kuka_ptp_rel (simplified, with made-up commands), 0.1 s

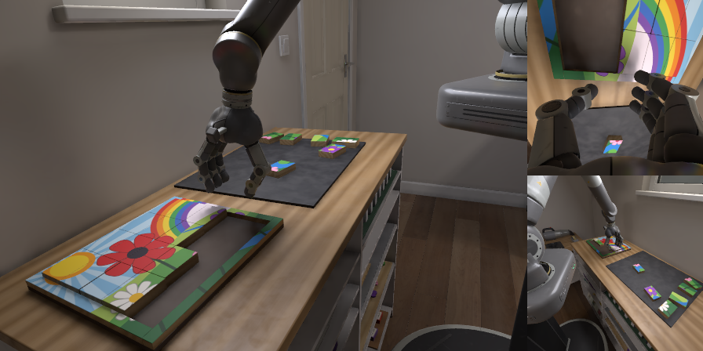R joints -72 43 -14 97 -2 38 15, 372 534 88, 15 9 -98, 83 52 17, 59, tips 0 -42 176, 30 40 178, 0 40 178, -30 40 178. Torso joints 844. Base. Camera -306 838 385, 81 -46 -36, -52 -85 -8

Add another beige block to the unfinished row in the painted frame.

PTP_REL {A1 3.78, A2 -1.38, A3 1.17, A4 2.46, A5 0.35, A6 -1.38, A7 -3.61}
GRIP(59.2)
